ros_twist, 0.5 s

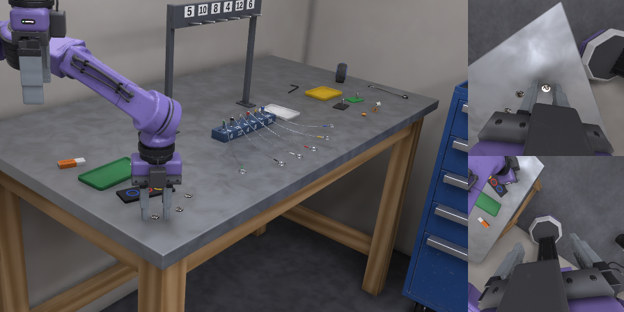R 417 -75 308, 0 0 -100, 0 -100 0, 94. L 612 25 13, 1 0 -100, -100 0 -1, 32. Camera 532 -937 585, 21 88 -41, 98 -20 8

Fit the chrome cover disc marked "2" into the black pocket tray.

right_twist: {linear: {x: 0.000, y: 0.000, z: 0.000}, angular: {x: 0.00, y: 0.00, z: 0.00}}
right_gripper: {position: 0.094}
left_twist: {linear: {x: -0.001, y: -0.001, z: 0.000}, angular: {x: 0.00, y: 0.00, z: 0.00}}
left_gripper: {position: 0.013}
